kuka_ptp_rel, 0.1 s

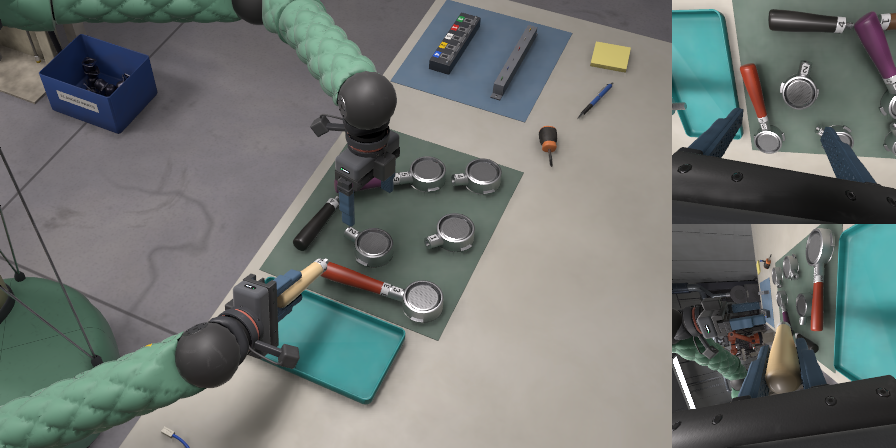R joints 66 24 -58 81 -66 55 -153, 905 98 171, 0 94 -35, 19 -34 -92, 29. L joints 79 44 -66 85 82 -99 30, 906 318 162, 5 -8 -100, 13 99 -7, 94. Torso joints 622. Camera 1434 -528 1291, -37 53 -77, 84 54 -3

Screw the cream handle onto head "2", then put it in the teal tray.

R: PTP_REL {A1 -0.02, A2 0.03, A3 0.00, A4 0.07, A5 -0.01, A6 -0.02, A7 0.02}
R: GRIP(0.5)
L: PTP_REL {A1 -1.30, A2 -0.02, A3 -0.41, A4 -0.30, A5 -1.22, A6 0.28, A7 3.36}
